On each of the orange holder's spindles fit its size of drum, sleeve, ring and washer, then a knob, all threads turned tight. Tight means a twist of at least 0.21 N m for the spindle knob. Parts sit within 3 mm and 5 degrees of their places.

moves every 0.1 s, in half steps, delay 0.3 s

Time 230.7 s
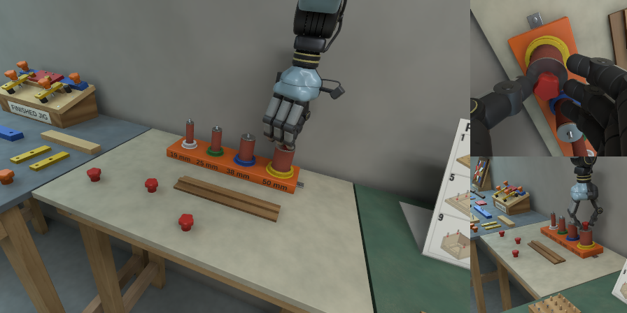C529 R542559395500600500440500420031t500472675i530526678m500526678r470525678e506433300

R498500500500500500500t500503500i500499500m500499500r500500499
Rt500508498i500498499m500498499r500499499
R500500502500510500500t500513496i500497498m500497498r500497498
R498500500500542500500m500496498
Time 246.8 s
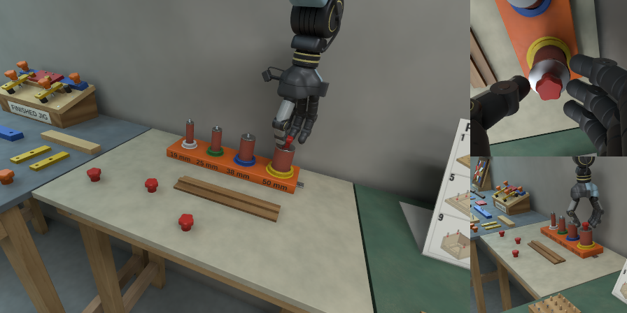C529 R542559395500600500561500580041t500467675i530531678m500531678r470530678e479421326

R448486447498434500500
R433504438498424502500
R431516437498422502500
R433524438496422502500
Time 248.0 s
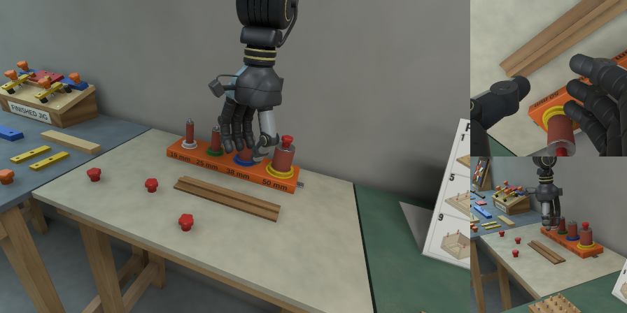C529 R512559367502600499441502581041t500467675i530531678m500531678r470530678e472403301

R437538440498420500500
R438540442498422500500
R440542443498424500500
R451540452498434500500
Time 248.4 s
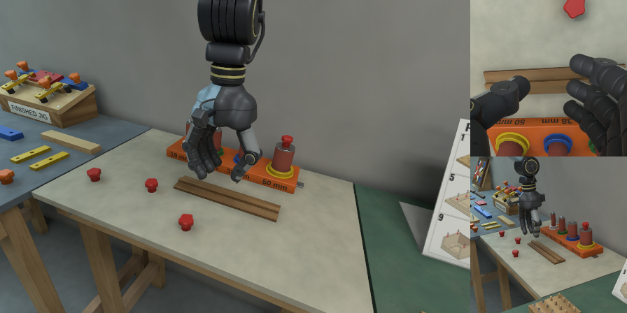C529 R500566354504600499407504538041t500467675i530531678m500531678r470530678e471400296

R462536465500448500500
R480524482500470500500
R491510491500488500500
hold
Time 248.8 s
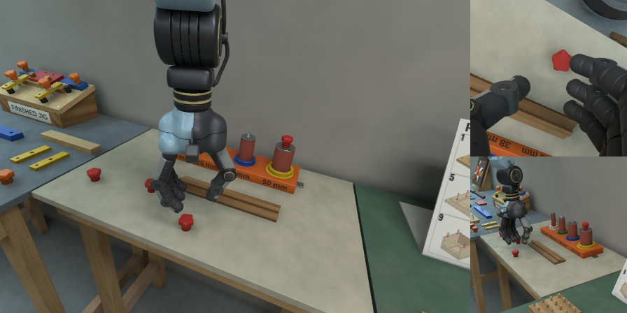C529 R488574343505600501401505486041t500467675i530531678m500531678r470530678e472400295

hold
hold
hold
R502520500
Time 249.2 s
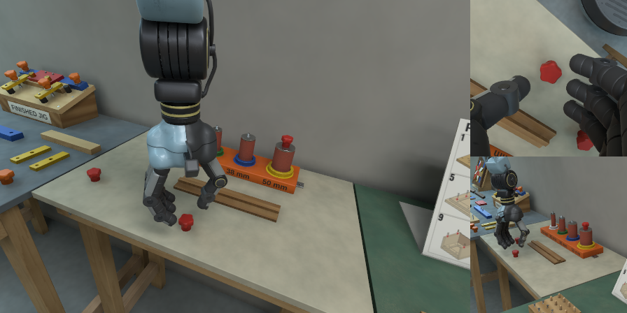C529 R485577341505600502404505472041t500467675i530531678m500531678r470530678e472401296

R502534498
R500524500
R500500500
R498504498
R500526498
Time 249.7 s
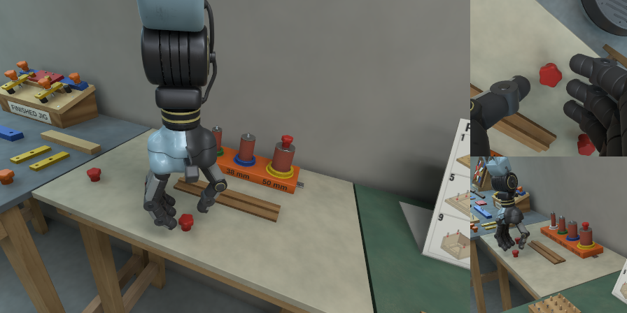C529 R485581341505600502404505472041t500467675i530531678m500531678r470530678e473403300

R500534502
R502524500
R500512498
hold
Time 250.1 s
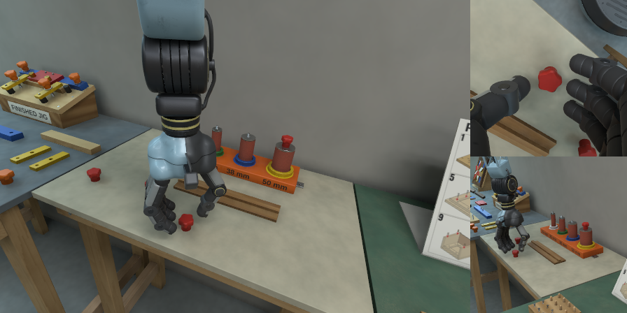C529 R485584340505600502404505472041t500467675i530531678m500531678r470530678e474405303

hold
Rt500501500i500498500m500498500r500498500
Rt500504500i500495500m500494500r500495500
Rt500508500i500492500m500491500r500491500
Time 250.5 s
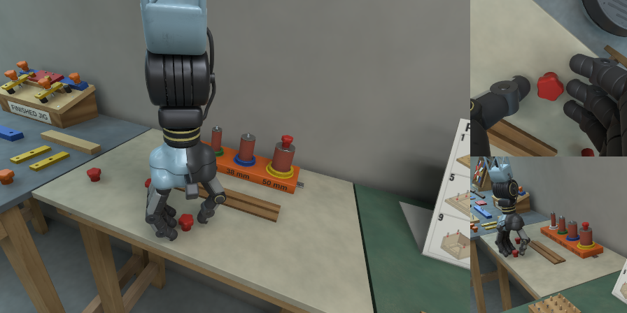C529 R485587340504600502404505472041t500467675i530531678m500531678r470530678e474407307

Rt500510501i500490500m500494500r500490500
Rt500506501i500495500m500494500r500495500
Rt500501500i500495500m500495500r500496500
Rt500501499i500501500m500497499r500500499
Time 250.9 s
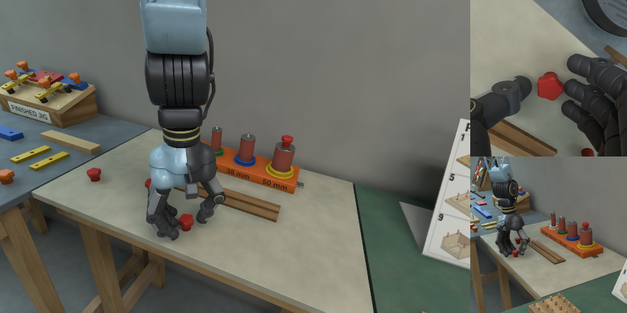C529 R485587340505600502404505472033t500470675i530527678m500526678r470526678e474407307

Rt500504498i500499499m500496498r500499499
Rt500508497i500499499m500496498r500498499
hold
Ri500498499m500494498r500497499
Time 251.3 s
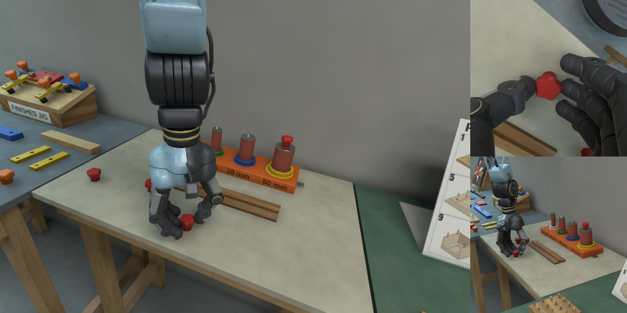C529 R485587340505600502404505472026t500473676i530521678m500523679r470520678e474406307

Ri500498500m500492498r500498500
hold
hold
R500488502500498500500t500505499
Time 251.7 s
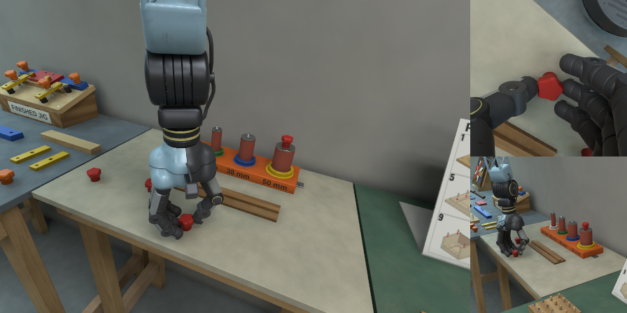C529 R485587340505600502404505472025t500477675i530520677m500524679r470519677e474407307

R501476506498496500500
R510462519498488500500
R520456539500478502500
R533452562500468502500
R541450577500462502500
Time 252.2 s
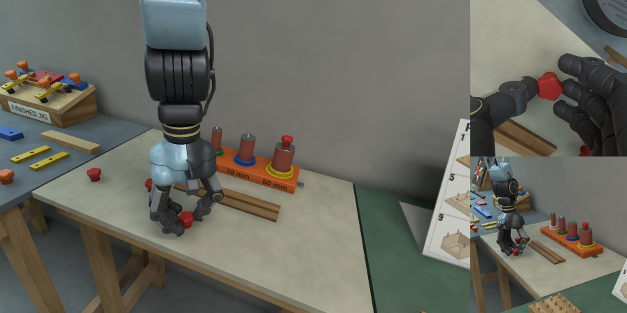C529 R485585341505600501404505471024t500477675i530518677m500524679r470517677e474405304

R542450586500460502500
R544452586500460504500
R546454588500460502500i500499500m500491498r500499500
R546456590498460502500
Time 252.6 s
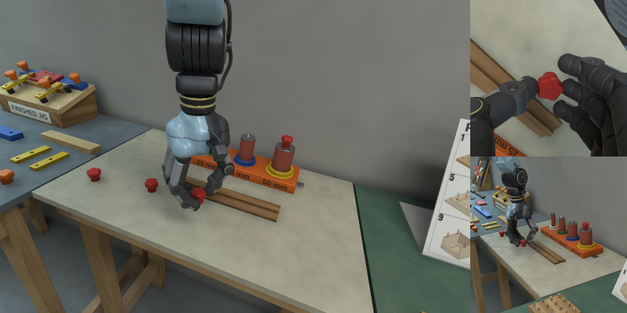C529 R490576350504600502411505456024t500477675i530518677m500524679r470517677e479405294

R544458590498458502500
R544460590500458502500
R546462590500460500500
R545462592500460500500
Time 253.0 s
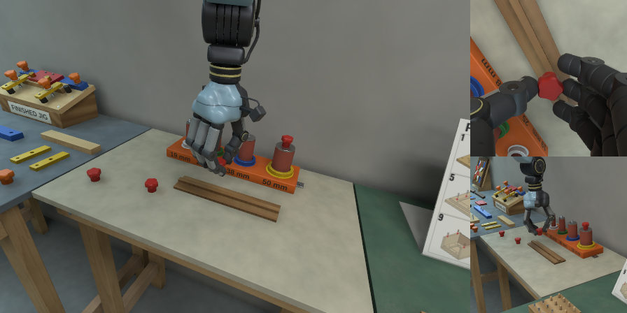C529 R500566370502600501429502430024t500477675i530518677m500524679r470517677e488411291

R543466592500460500500t500506499m500490497
R544472586500462500500
R536484571500470500500
R526494549500480500500
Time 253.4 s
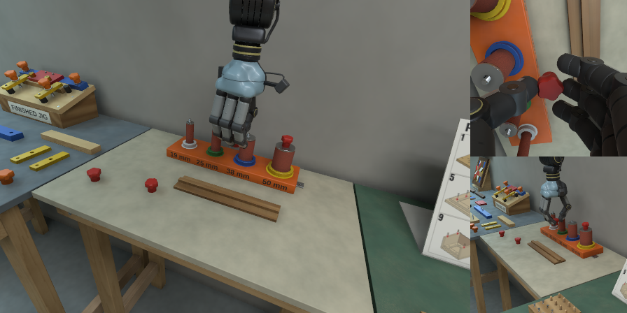C529 R509557388501600500452501412024t500477675i530517677m500524679r470516677e496419295

R513500526500488500500
R503500508500496498500
hold
hold
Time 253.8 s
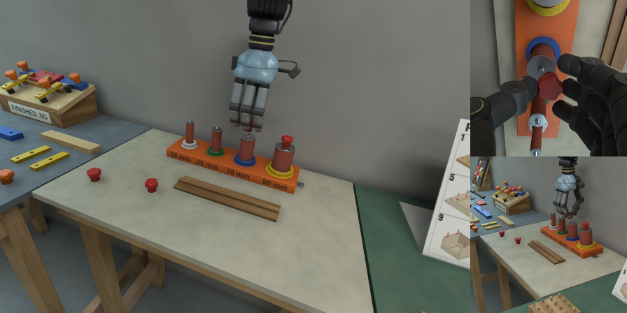C529 R517554403500600500472500404024t500477676i530517677m500524679r470516677e501429302

hold
R502506502
R500514504
R500518504
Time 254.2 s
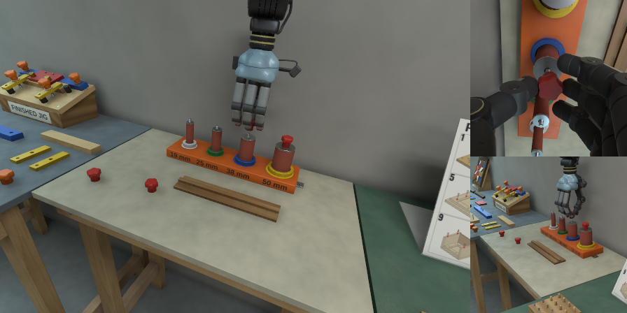C529 R517554404501600500474500403024t500477676i530517677m500524679r470516677e501429303

R500516502
R500512500
R500510500
R500510500
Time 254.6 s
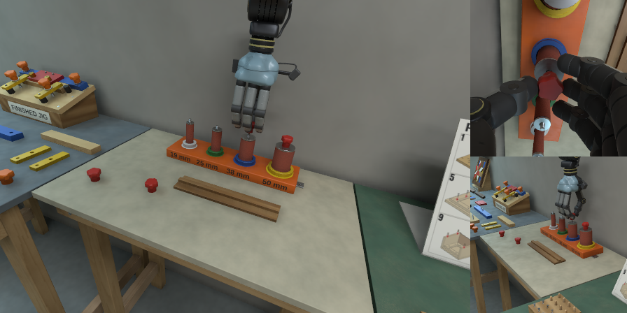C529 R517556405500600500474500404024t500477676i530517677m500524679r470516677e502430304

R500508500
hold
hold
R500504500500538500500t500507498i500498500m500488497r500498500
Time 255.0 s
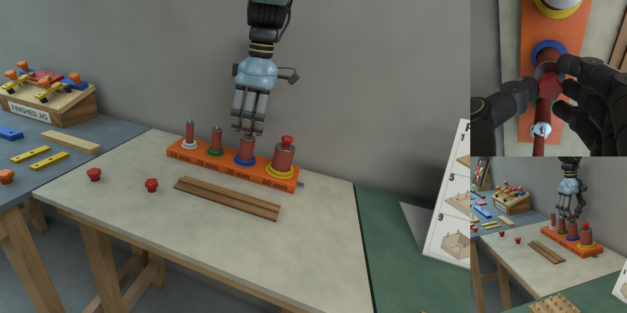C529 R517558405500600500474500404024t500477676i530517677m500524679r470516677e502431305

R500502500502576500500m500488496e480484514
R500502500502598500500
R498502498502602500500t500506498m500489497
R498502500500602500500
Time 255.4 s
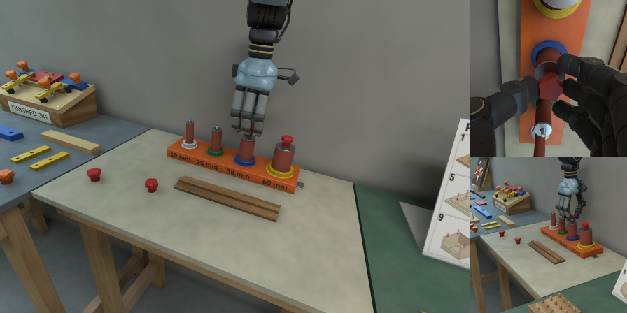C529 R517558405500600500466500406024t500477676i530517677m500524679r470516677e501431306

R498500500500602500500t500505498i500501500m500490497r500501500
R500502500500604500500m500490497
R498500500500604500500
R498500502500602500500t500507498m500489497
